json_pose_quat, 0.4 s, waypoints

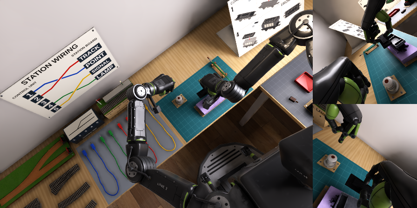R 449 -36 856, 7 1 -100, 100 4 7, 5, tips 18 32 107, 19 60 108, 6 44 65, -10 41 59, -22 41 53. L 546 97 855, 3 -23 -97, -9 97 -23, 0, tips 21 -44 80, 18 -46 124, 6 -43 74, -10 -40 66, -22 -39 60. Base. Camera 151 237 1825, 36 -4 -93, -51 -84 -16
{"right": {"position": [0.449, -0.036, 0.856], "rotation": [0.022, 0.693, 0.720, 0.025], "gripper": 0.005, "thumb": [0.018, 0.032, 0.107], "index": [0.019, 0.060, 0.108], "middle": [0.006, 0.044, 0.065], "ring": [-0.010, 0.041, 0.059], "little": [-0.022, 0.041, 0.053]}, "left": {"position": [0.546, 0.097, 0.855], "rotation": [0.009, -0.048, 0.992, -0.114], "gripper": 0.000, "thumb": [0.021, -0.044, 0.080], "index": [0.018, -0.046, 0.124], "middle": [0.006, -0.043, 0.074], "ring": [-0.010, -0.040, 0.066], "little": [-0.022, -0.039, 0.060]}, "base": [0.000, 0.000, 0.000]}

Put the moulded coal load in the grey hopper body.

{"right": {"position": [0.415, -0.046, 0.846], "rotation": [0.018, 0.667, 0.745, 0.019], "gripper": 0.000, "thumb": [0.018, 0.035, 0.104], "index": [0.019, 0.056, 0.106], "middle": [0.006, 0.045, 0.065], "ring": [-0.010, 0.042, 0.058], "little": [-0.021, 0.041, 0.053]}, "left": {"index": [0.017, -0.047, 0.125], "middle": [0.006, -0.044, 0.074]}}
